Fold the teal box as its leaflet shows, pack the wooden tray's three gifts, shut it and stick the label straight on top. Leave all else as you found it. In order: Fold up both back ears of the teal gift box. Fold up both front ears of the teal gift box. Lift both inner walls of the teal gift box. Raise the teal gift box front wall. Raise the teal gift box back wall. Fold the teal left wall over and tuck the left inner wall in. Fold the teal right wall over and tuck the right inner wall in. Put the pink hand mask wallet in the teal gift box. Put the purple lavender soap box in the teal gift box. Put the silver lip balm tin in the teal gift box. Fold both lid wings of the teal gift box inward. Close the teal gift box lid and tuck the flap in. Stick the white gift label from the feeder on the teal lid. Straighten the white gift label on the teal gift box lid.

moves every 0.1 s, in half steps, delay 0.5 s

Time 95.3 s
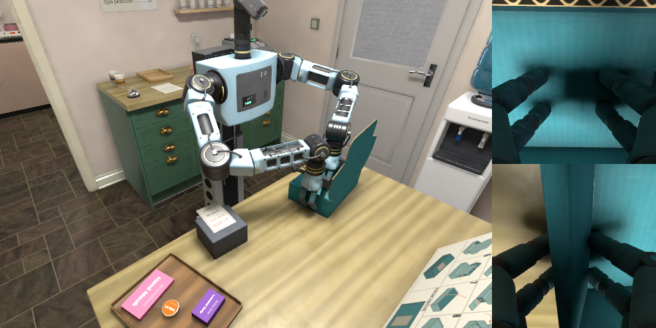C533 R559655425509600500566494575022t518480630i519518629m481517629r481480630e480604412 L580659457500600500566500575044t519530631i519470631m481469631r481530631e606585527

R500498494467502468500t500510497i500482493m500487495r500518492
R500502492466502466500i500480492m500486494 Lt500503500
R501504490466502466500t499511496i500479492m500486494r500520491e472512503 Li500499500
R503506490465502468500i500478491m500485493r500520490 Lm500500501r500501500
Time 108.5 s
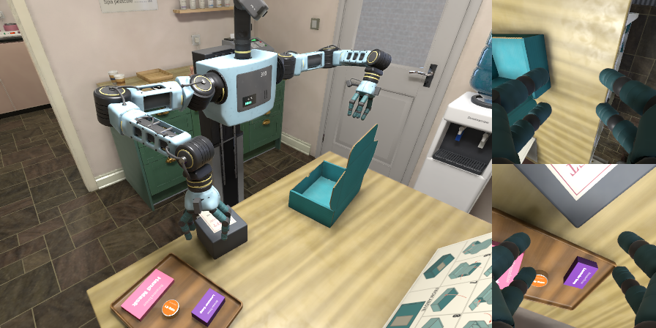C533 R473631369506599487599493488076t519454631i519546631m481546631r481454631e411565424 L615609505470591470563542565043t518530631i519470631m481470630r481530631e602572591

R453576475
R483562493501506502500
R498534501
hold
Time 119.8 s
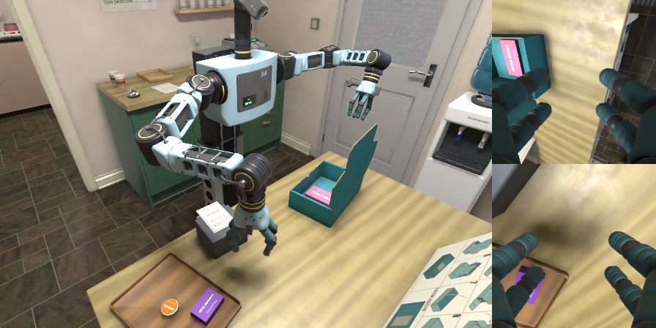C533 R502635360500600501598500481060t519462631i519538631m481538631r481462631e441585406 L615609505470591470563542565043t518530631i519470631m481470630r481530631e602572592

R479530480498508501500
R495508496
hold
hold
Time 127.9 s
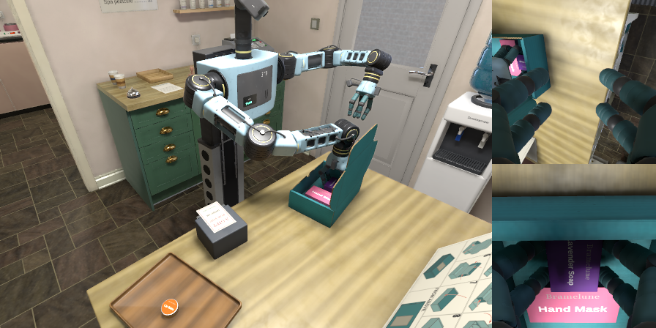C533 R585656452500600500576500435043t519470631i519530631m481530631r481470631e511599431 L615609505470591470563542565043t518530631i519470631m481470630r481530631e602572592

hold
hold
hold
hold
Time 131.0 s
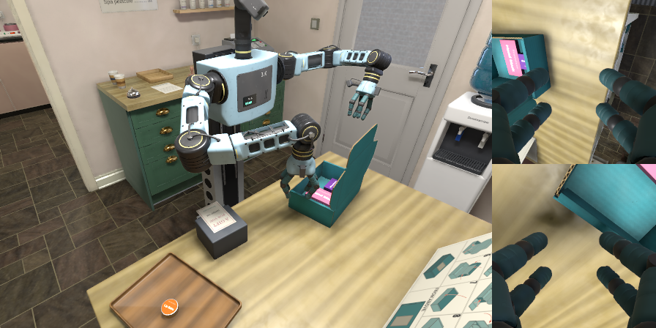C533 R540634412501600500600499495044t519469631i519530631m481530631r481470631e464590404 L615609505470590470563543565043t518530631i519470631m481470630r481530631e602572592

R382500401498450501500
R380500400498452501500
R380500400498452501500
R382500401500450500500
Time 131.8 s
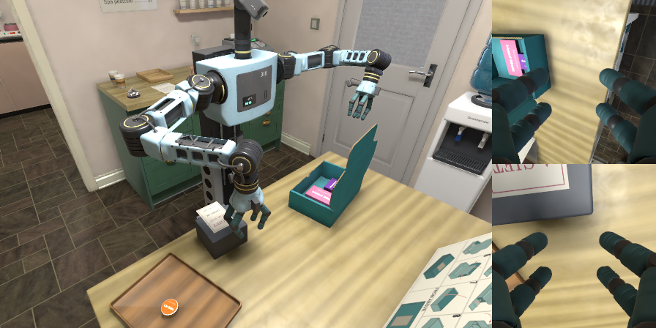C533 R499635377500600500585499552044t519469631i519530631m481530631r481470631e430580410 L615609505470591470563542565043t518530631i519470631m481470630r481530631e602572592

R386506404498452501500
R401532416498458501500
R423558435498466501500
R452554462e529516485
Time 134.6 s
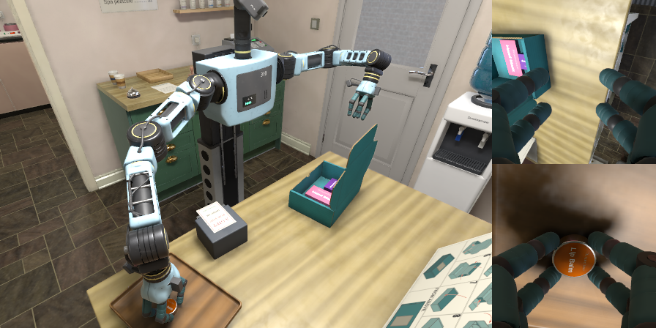C533 R454657336500600500534500594025t519479631i519521631m481521631r481479631e435585408 L615609505470591470563542565043t518530631i519470631m481470630r481530631e602572591

hold
hold
hold
hold
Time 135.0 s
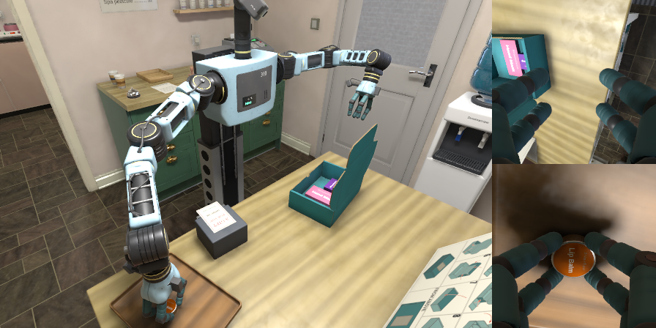C533 R454658336500600500534500594018t519483630i519517630m481517630r481482630e435585408 L615609505470591470563542565043t518530631i519470631m481470630r481530631e602572591

R501498504
hold
hold
R501498502
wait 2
R499478502
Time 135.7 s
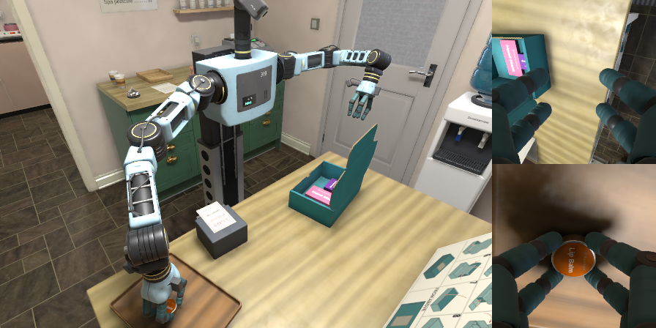C533 R454658336500600500534500594019t519482630i519517630m481518630r481482630e435585408 L615609505470591470563542565043t518530631i519470631m481470630r481530631e602572591

R499454502
R499418504
R504394507500498500500
R533392530500490500500i501491497r500510497
R566410556500480500500t499505499i501490496m501491497r501511496
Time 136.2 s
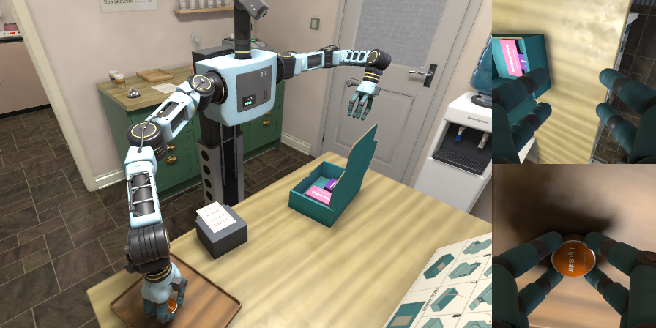C533 R454657336500600500534500594019t519482630i519517630m481518630r481482630e435585408 L615609505470591470563542565043t518530631i519470631m481470630r481530631e602572591

R595442583500470500500t499506498i501488495m501489496r501513495
R613470596502464501500m501488496
R621490604502460501500i501488496m501489496
R624496605502458499500i501488496m501489496r501513495
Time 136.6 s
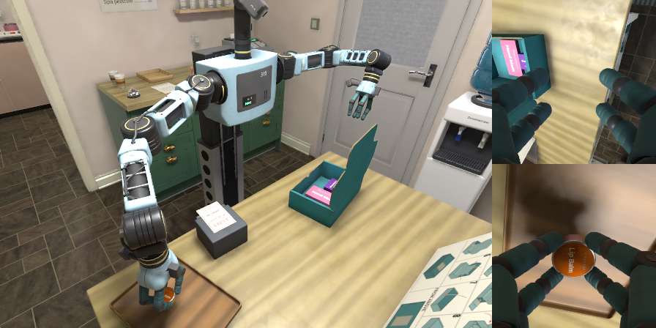C533 R455644336500600500533500594019t519482630i519517630m481518630r481482630e432581409 L615609505470591470563542565043t518530631i519470631m481470630r481530631e602572591

R624498605502458499500i501488496m501489496r501513495
R624498605502460499500e532508482
R626498608502460499500
R626498606502460499500
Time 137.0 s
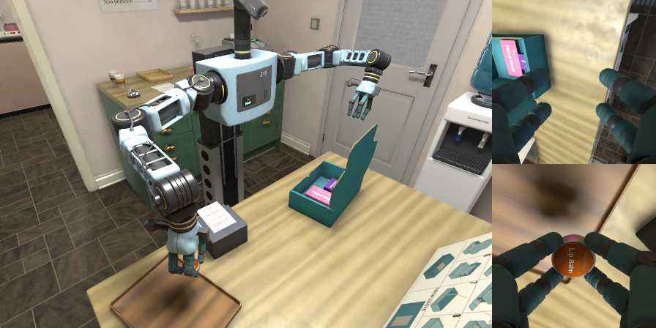C533 R471634349499600499516501599018t519483630i519517630m481517630r481482630e426577411 L615609505470591470563542565043t518530631i519470631m481470630r481530631e602572591

R626498606502458499500
R624498605501458498500
R624496605501460498500
R622496605501460498500
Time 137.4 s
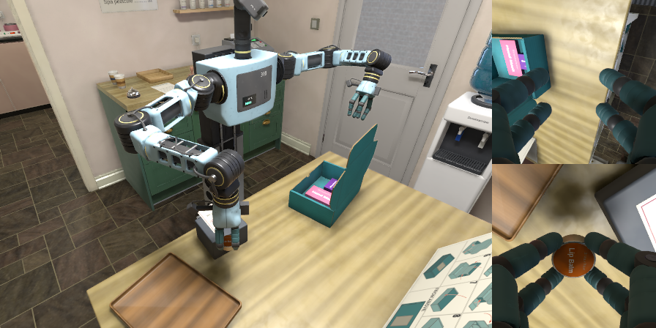C533 R492634367499600499492501600018t519483630i519517630m481517630r481482630e428578410 L615609505470591470563542565043t518530631i519470631m481470630r481530631e602572591

R622496605502460499500t499504499i501490496m501491497r501511496
R622498605502460499500t499503499i501493497m501493498r501508497
R622498605501460498500i501491497m501492498r501510497
R622498605501460498500t500505499i501490497m501490497r501512496e628512511
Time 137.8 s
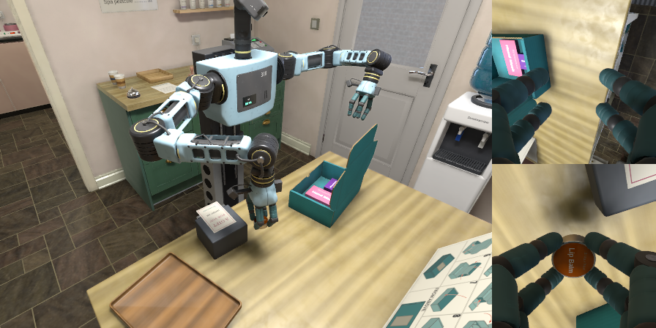C533 R514633385499600499468500595018t519483630i519517630m481517630r481482630e439582406 L615609505470591470563542565043t518530631i519470631m481470630r481530631e602572591

R621500602501460498500t500506498i501488496m501489496r501514495e631504520
R614512596501462498500i501488496m501489496r501514495
R585554574501472498500i501488495m501489496r501513495
R552596545501482498500i501488495m501489496r501513495
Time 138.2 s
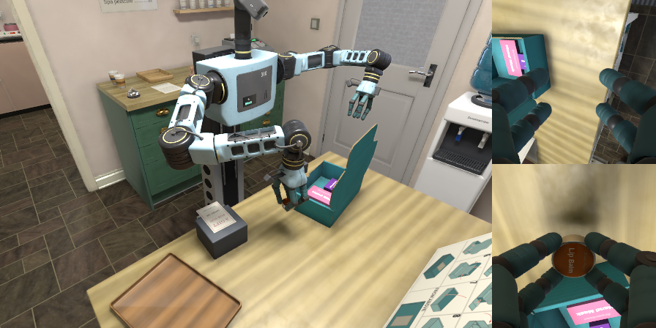C533 R536633402500600500446500584019t519482630i519517630m481518630r481482630e457587403 L615609505470591470563542565043t518530631i519470631m481470630r481530631e602572591

R521614520
R503604505
R496580499
R495556496t499504499i501491497m501492497r501510497
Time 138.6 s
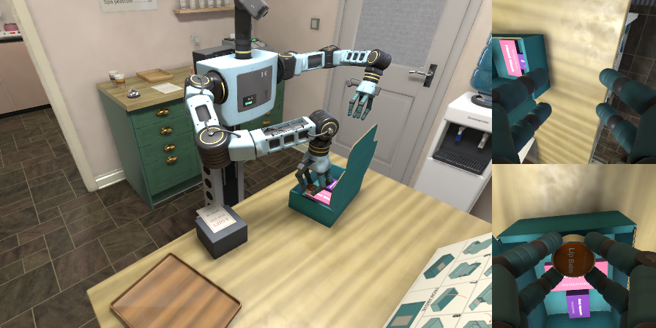C533 R557634420499600500428499569018t519483630i519517630m481517630r481482630e480589406 L615609505470591470563542565043t518530631i519470631m481470630r481530631e602572592

R496532499t500501500i500497499m500497499r500503499
Rt500499500i500501500m500501500r500499500
Rt500497500i500503500m500503500r500497500
Rt500495500i500505500m500505500r500495500
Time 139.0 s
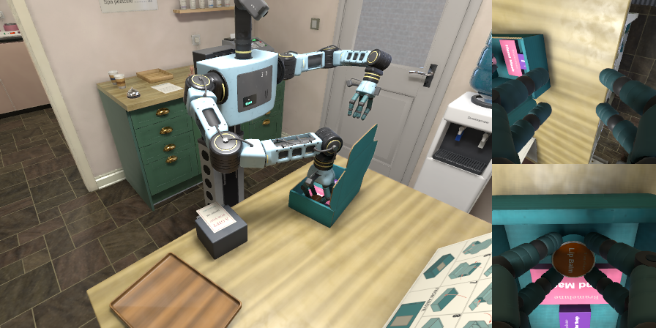C533 R562652424499600500424499565018t519483630i519517630m481517630r481482630e487595410 L615609505470591470563542565043t518530631i519470631m481470630r481530631e602572592

Rt500491500i500510500m500509500r500491500
Rm500509500
Rt500495501i500506501m500505501r500496501
hold
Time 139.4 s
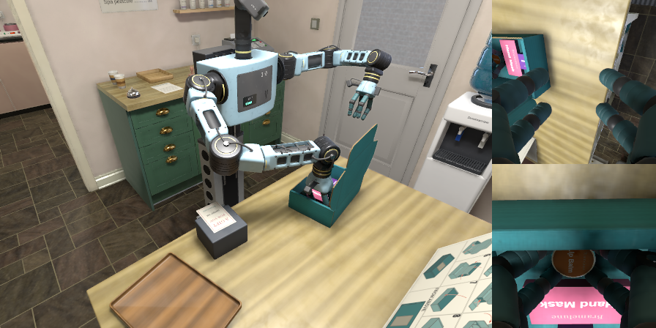C533 R562658424500600500424500565021t519481630i519518630m481519630r481480631e486598411 L615609505470591470563542565043t518530631i519470631m481470630r481530631e602572592

hold
hold
hold
hold
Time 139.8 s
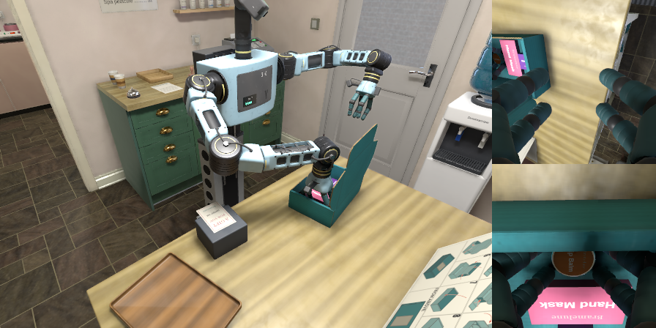C533 R562658424500600500424500565038t519473630i519527630m481527630r481472631e486598411 L615609505470591470563542565043t518530631i519470631m481470630r481530631e602572592

hold
R496500499
R494500498
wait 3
R498498499
R498490499e504488501 L496490501e501486498
R498474499e504472501 L496474501e501470498
R498456499e502454501 L496454499e501454498
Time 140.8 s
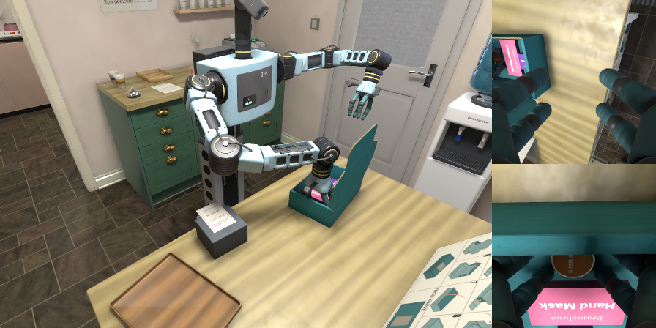C533 R561658424500600500424500565041t519471631i519529631m481528631r481472632e486598411 L615609505470591470563542565043t518530631i519470631m481470630r481530631e602572592

R496440501e502444499 L496440499e503446497
R496434501e502442499 L498434499e504444495
R498438499e502444501 L498438501e503446497
R498440499e504444501 L498440501e503446497
R498446499e504446501 L496446501e501444498
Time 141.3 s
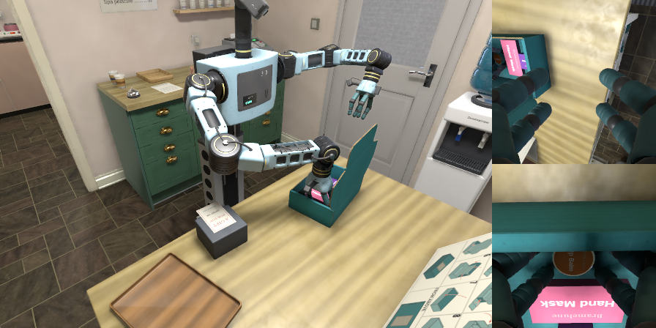C533 R561656423500600500424500565041t519471631i519529631m481528631r481472632e486596411 L615608505470591470563542565043t518530631i519470631m481470630r481530631e602570592

R496456501e501452502 L496456499e501448498
Re501468502 L496474499e501464498
R496490499
R498498499
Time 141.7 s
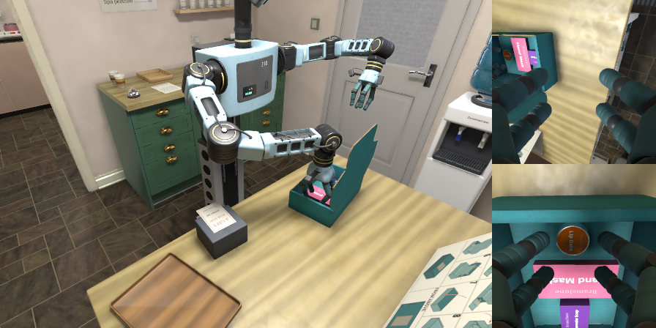C533 R561646423500600500424500566041t519471631i519529631m481528631r481472632e486587411 L615597505470591470563543565043t518530631i519470631m481470630r481530631e602560591

hold
hold
hold
R487472494500520500500t499505500i500495500m500495500r500506500 L496502478498522493500t500495500i500504500m500504500r500496500
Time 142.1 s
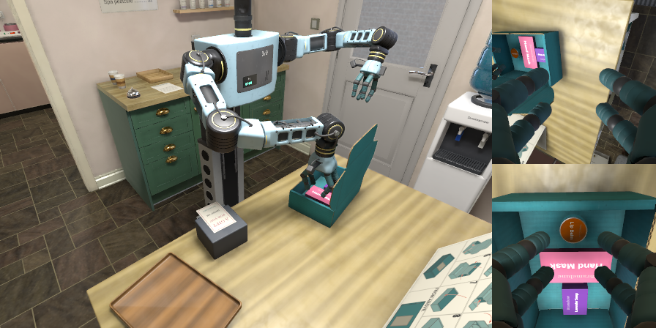C533 R561638423500600500424500566041t519471631i519529631m481528631r481472632e486578411 L615589505470591470563542565043t518530631i519470631m481470630r481530631e602552592

R477446485500542500500 L495506457494542486500i500510500m500510500r500490500
R469434477500560500500t500505500i500495500m500495500r500506500 L494510438493558479500t500495500i500504500r500495500
R466438474500566500500t500505500i500495500m500495500r500504500 L494512432492562477500t500495500i500504500m500504500r500495500
R466442474500568500500t500504499i500494499m500495499r500506498 L492512431492564477500t500499500i500501500m500499500r500499500
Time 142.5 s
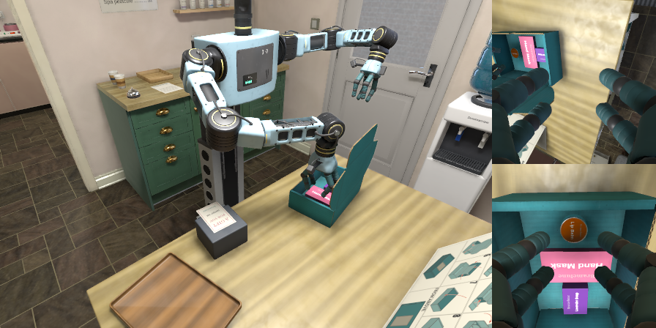C533 R561638423500600500424500565041t519471631i519529631m481528631r481472632e486578411 L616589505470591470563542565043t518530631i519470631m481470630r481530631e602551592

R464442471500570500500t500502500i500497500m500498500r500502500 L493512434490564476500t500494498i500509498m500507498r500491498
R467430462502566499500t500501500 L493510436489564478500t500497500i500503500m500502500r500497500
R470420450505554497500r500499500 L493510436489564478500t500495499i500506499m500507499r500493499
R485416442507516491500 L493510434492564477500t500502501i500498501m500498501r500501501e515498425
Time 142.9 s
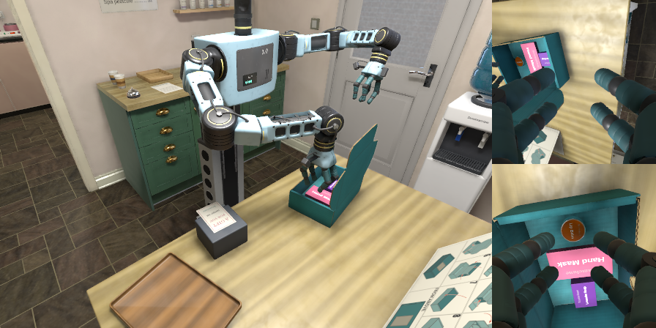C533 R559631422500600500439500579032t518476631i519524631m481524631r481477632e483576409 L615590500470592473577540550032t518525631i519476631m481477631r481524631e605551585

R501424436508478488500 L493512434492564477500t500501501i500498501m500498501r500502501e512498427
R514438442506448485500 L493512434492562477500i500498501e505496429
R521452448506436487500 L493514436491562479500e504500433
R524462457504430487500 L496512432490562476500e501500428
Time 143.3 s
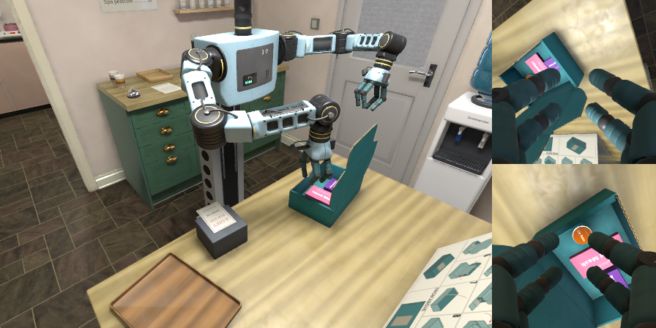C533 R553621416501600500475500597024t518480631i519520631m481520631r481481631e477573406 L615593488473594480594530514022t518520630i519481630m481481630r481518630e610552573

R528466460504430487500 L498512427489562478500e498502427
R540474461504436487500 L497518412491552481500e492504409
R548482463503444488500 L500524404494538486500e487506399
R539492473500462492500 L499520427496522491500e488504424
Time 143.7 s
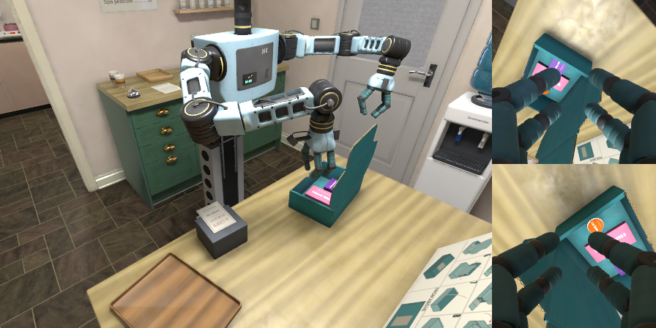C533 R553607406507600505473497596024t518480631i519520631m481520631r481480631e474568404 L614595476479596484595517476024t518520631i519480631m481480631r481519631e612552560

R520498487499480496500 L501510461
L498500491
hold
hold
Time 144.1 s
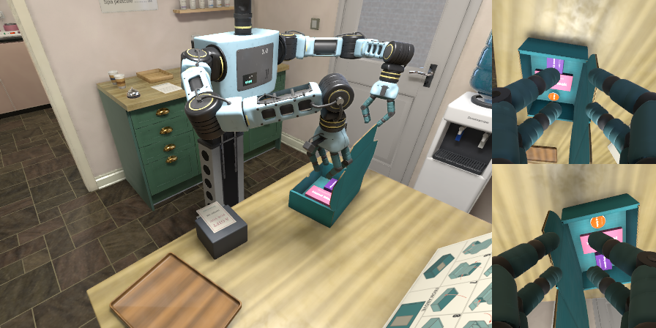C533 R558601398511599512436498577024t518480631i519520631m481520631r481480631e478564405 L614598464485598486581504442024t518520631i519480631m481480631r481520631e612552547

hold
hold
R500500500 L500500500
R500500500 L500500500
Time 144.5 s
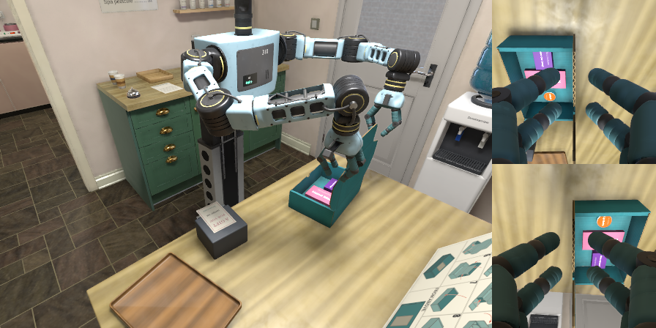C533 R564601394512598515424499565024t518480631i519520631m481520631r481480631e484563406 L615601454487598486575501434024t518520631i519480631m481480631r481520631e611552538

R499498502
hold
hold
R502532507t500502499i500496499m500496499r500503499 L495530496t500497499i500503499m500502499r500497499
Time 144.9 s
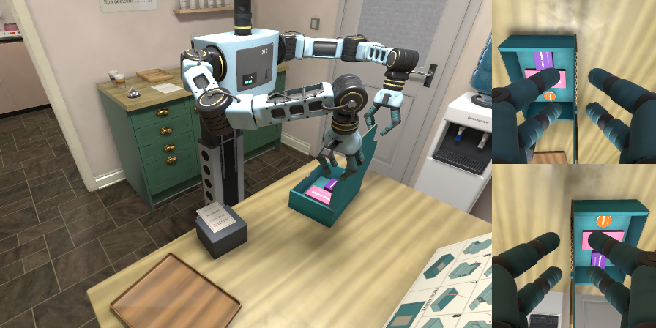C533 R563600395512598515424500565024t518480631i519520631m481520631r481480631e484563406 L614600454488598486576500435024t518520631i519480631m481480631r481520631e611552538

R505562512t500506498i500490497m500490497r500509497 L492560492t500493497i500509497m500509497r500491497
R505570512t500504500i500495500m500495500r500504500 L491570489t500495500i500504500m500504500r500495500
R504554509i500497501m500497501r500502501 L492556492t500497501i500502501m500502501r500497501
R502530507t500502501i500498501m500498501r500501501 L495530496t500498502i500501502m500501502r500498502
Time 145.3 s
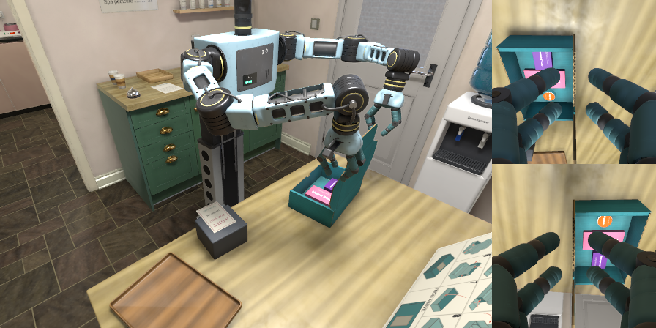C533 R564601395512598515424500565024t518480631i519520631m481520631r481480631e484563406 L615601454488598486576500435024t518520631i519480631m481480631r481520631e611552538

Rt500504501i500496501m500497501r500503501 L496512501t500496500i500503501m500503501r500497501
Rt500504500i500495500m500496500r500504500 Lt500494500i500504500m500504500r500495500
Rt500505500i500495500m500495500r500504500 Lt500494500i500505500m500505500r500494500
Rt500505500i500495500m500495500r500504500 Lt500495500i500505500m500505500r500494500
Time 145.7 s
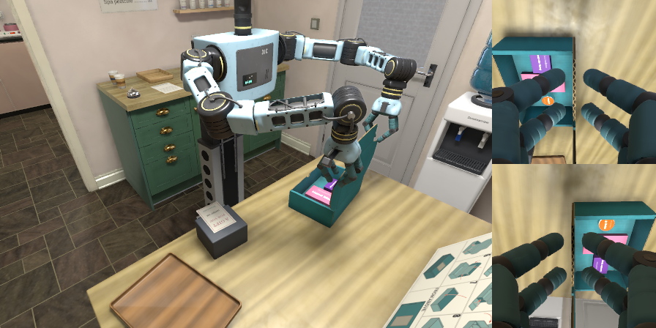C533 R564608396512598515424499565013t518484630i519514630m481514630r481486629e484566407 L614608452487598486576500434013t518515630i519485629m481485629r481514630e610556536

R498500501500504500500t500505500i500495500m500495500r500504500 L498498501500498500500t500495500i500505500m500505500r500495500
R495498505500518500500t500503500i500499500m500495500r500504500 L493498504500486500500t500499500i500501500m500505500r500496500
R489498509500532500500t500502499i500497498m500498499r500502499 L490498507500470500500t500494497i500509496m500509496r500491496
R488500513500544500500t500511495i500484492m500485492r500514493 L485500510500458500500t500486492i500522488m500521488r500479487
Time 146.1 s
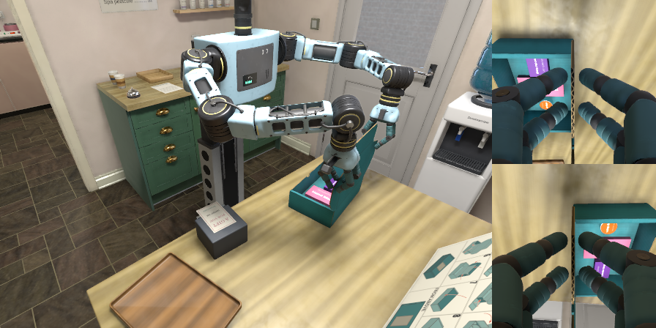C533 R565612396512598515424500565007t518488631i519511631m481512631r481487631e484568407 L613612452488598486576500435007t518511631i519487631m481487631r481511631e610557536

R488500513500548500500t500519489i500473483m500473483r500525485 L485500510500452500500t500478486i500531479m500531479r500469477e504496516
R488498513500548500500t500523486i500468478m500468477r500530480 L483498508500452500500t500478486i500531479m500532478r500469477e503492511
R490498514500548500500 L483498508500452500500t500479487r500470478
R491498516500548500500r500528481 L482498505500452500500
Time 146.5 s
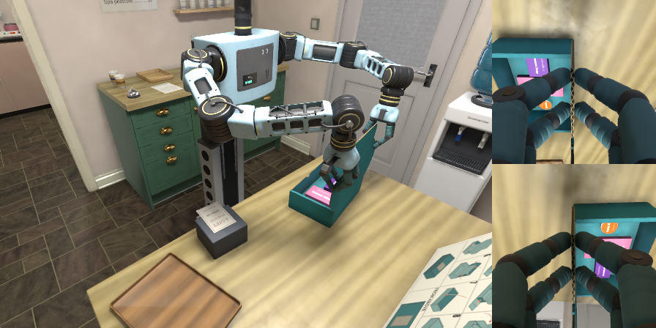C533 R565612396513598514426500568000t518491632i519508632m481508632r481491631e484568407 L613612452488598486577500436000t518507632i519490632m481491632r481507632e610557536

R491498516500548500500i500470479e487500496 L482498505500450500500
R493498517500548500500 L482498503500450500500
R495498517500548500500 L482498503500452500500
R497498518501550498500 L483498501500452500500
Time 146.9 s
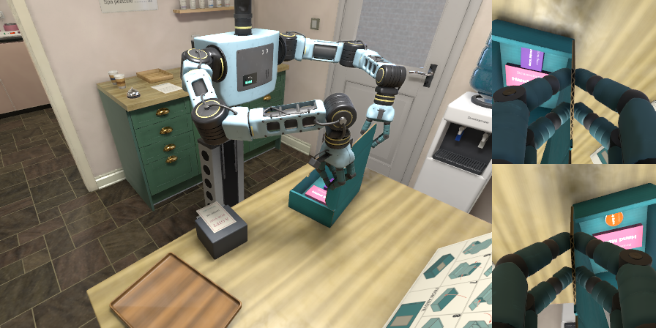C533 R563612398516598510447500585000t518493631i519505630m481507631r481494630e480570406 L611612453492598483591500459000t518505630i519493630m481492631r481505630e611557540

R497498518501550498500 L483498501500452500500
R499498518500548500500 L482498499500452500500
R500498516502548501500 L482498497500452500500
R501498517502548501500 L482498497500452500500e497492482
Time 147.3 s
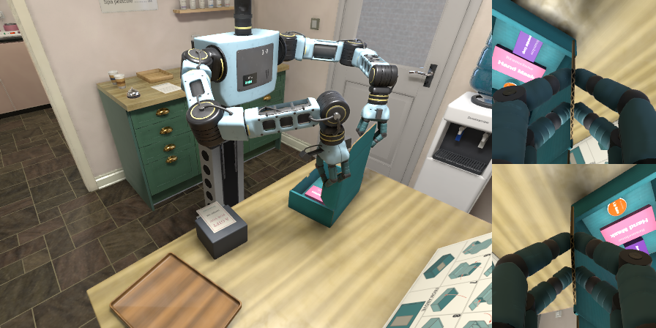C533 R562612401518598505473500596000t518493630i519505630m481506631r481494630e476570405 L609612454498598481599500487000t518505630i519493630m481492631r481505630e611556541

R501498517500548500500 L483498495500452500500
R501498517500548500500 L483498495500452500500
R503500518500548500500 L483498493500452500500
R505500518500548500500 L483498493500452500500
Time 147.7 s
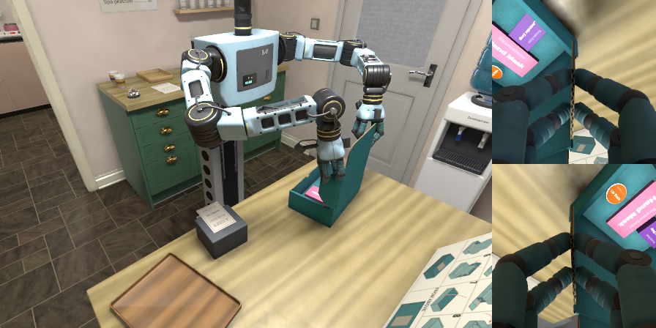C533 R562612403519598499502500600000t518493630i519505630m481506631r481494630e476571406 L606612454503598482599500515000t518505630i519493630m481492631r481505630e611556541

R506500516500548500500 L484498491498450499500
R508498515500548500500 L486498492498450499500
R508498515500548500500 L486498490500452500500
R508498515500548500500 L486498490500452500500
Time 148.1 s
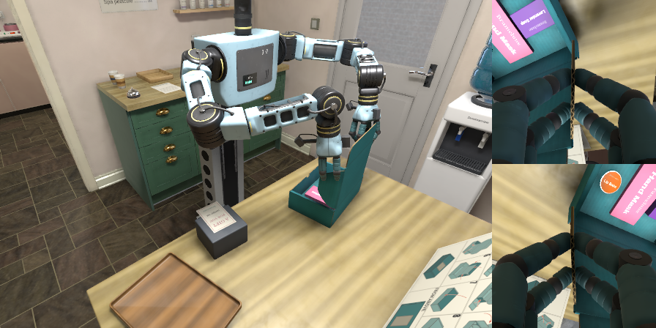C533 R562612405518598494531500595000t518493630i519505630m481506631r481494630e477572406 L604612453508598483590500543000t518505630i519493630m481492631r481505630e611555538

R506500514499546498500 L486500492499454498500
R492506521489532487500 L478506504489468489500
R475512528480518476500 L470512519479484478500e507500521
R464516534473506470500 L460516531473496470500e511500534
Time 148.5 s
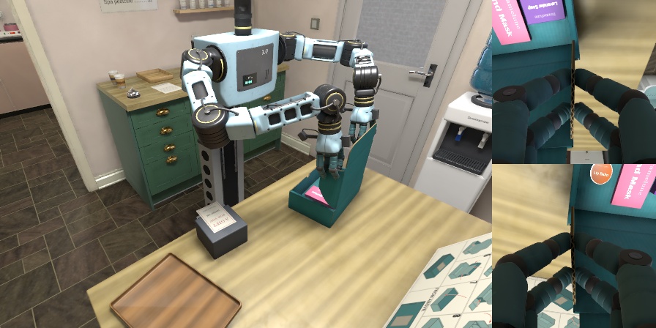C533 R563612408515598490557500582000t518493630i519505630m481506630r481493630e480573407 L602612452513598486574500568000t518505630i519493630m481492631r481505631e610556535

R459522536472500467500 L459520534472500467500
R461524535472500467500 L461526535470500467500
R464528532472500467500 L464530532470500467500
R467532530470500467500 L465532530470500467500
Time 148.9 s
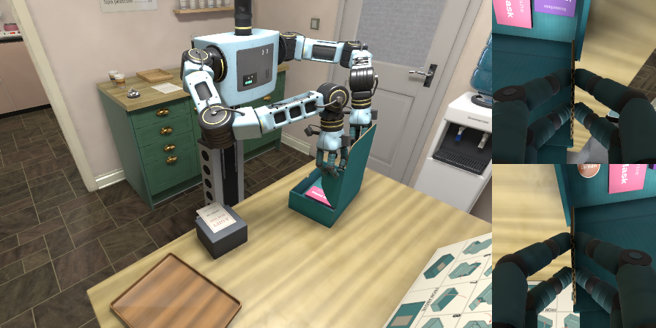C533 R565613410514598484576500565000t518493630i519505630m481506630r481494630e482574409 L600613450518598489553500585000t518505630i519493630m481492631r481505631e608556531

R467534528470498467500 L467536528472502467500
R468538526469494469500 L469538529472506465500
R470540525467490470500 L474542528475510462500
R471542521464488471500 L476544527478510461500e487538478
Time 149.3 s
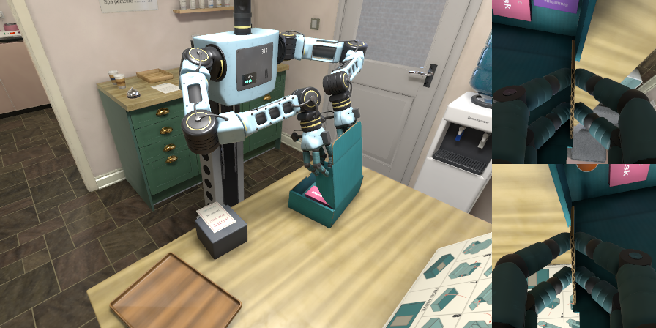C533 R559616415531590468578496563000t518493630i519505630m481506630r481494630e470578407 L594616455536589474552504585000t518505630i519493630m481492631r481505630e610557537

R474544520462488471500e460526516 L478548525478510459500e483540470
R474546518462490473500 L481550524478510459500
R479544515464490473500 L484548520480510461500t500480488m500532477r500470479
R486532513474492482500 L490534514487508473500
